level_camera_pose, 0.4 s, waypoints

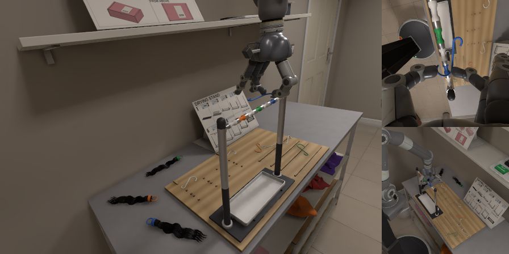R 220 194 598, 0 100 0, -47 0 88, 26, tips 0 -27 157, 30 109 170, 0 23 160, -30 101 174. Base. Camera 588, -5 42 91, 99 12 0
R555548399500600500453500588026t500500500i500500500m500500500r500500500 B500500500

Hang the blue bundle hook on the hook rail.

R555553400500600500456500590012t500503499i500502499m500495498
